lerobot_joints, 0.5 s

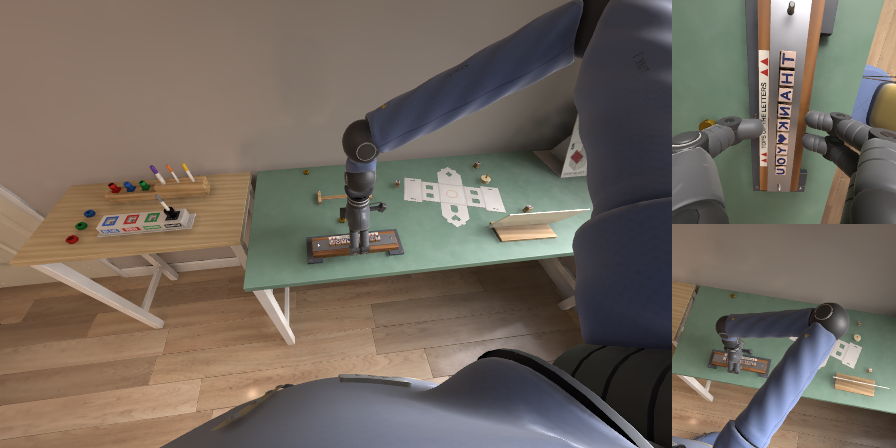R joints 106 31 -126 125 -60 -3 -1, 581 -137 839, -2 0 -100, -100 2 2, 47, tips 0 -36 159, 15 34 160, -15 34 160. Torso joints 693. Base. Camera 132 -15 1502, 62 -8 -78, -14 -99 0
{"j1.pos": 106.0, "j2.pos": 31.3, "j3.pos": -125.7, "j4.pos": 125.0, "j5.pos": -60.3, "j6.pos": -2.6, "j7.pos": -0.6, "grip.pos": 31, "thumb_x.pos": 0.0, "thumb_y.pos": -35.6, "thumb_z.pos": 158.9, "index_x.pos": 15.2, "index_y.pos": 33.6, "index_z.pos": 160.1, "middle_x.pos": -15.2, "middle_y.pos": 33.6, "middle_z.pos": 160.1, "t1.pos": 693.0, "forward.pos": 0.0, "left.pos": 0.0, "turn_left.pos": 0.0}

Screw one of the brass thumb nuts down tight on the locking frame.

{"j1.pos": 106.0, "j2.pos": 28.4, "j3.pos": -125.1, "j4.pos": 114.6, "j5.pos": -60.0, "j6.pos": 2.4, "j7.pos": -6.7, "grip.pos": 21, "thumb_x.pos": 0.0, "thumb_y.pos": -26.9, "thumb_z.pos": 158.9, "index_x.pos": 15.2, "index_y.pos": 26.3, "index_z.pos": 160.1, "middle_x.pos": -15.2, "middle_y.pos": 26.2, "middle_z.pos": 160.1, "t1.pos": 692.0, "forward.pos": 0.0, "left.pos": 0.0, "turn_left.pos": 0.0}
